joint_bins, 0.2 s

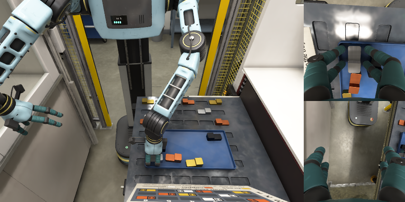R joints 109 -11 136 72 52 80 44, 490 -326 234, -27 22 -94, -2 97 23, 112, tips 19 -66 131, 19 66 131, -19 66 131, -19 -66 131. L joints 70 4 -107 42 -87 60 -145, 549 58 49, -1 -7 -100, -100 7 0, 36, tips 19 27 131, 19 -26 131, -19 -27 131, -19 27 131. Torso joints 811. Base. Camera 910 37 721, -71 5 -70, 8 100 -1

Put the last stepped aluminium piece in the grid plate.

128 128 128 128 128 128 128 255 128 128 128 128 128 128 128 128 128 128 128 128 127 128 128 127 128 128 127 84 128 128 128 128 128 128 128 128 128 128 128 128 128 128 128 128
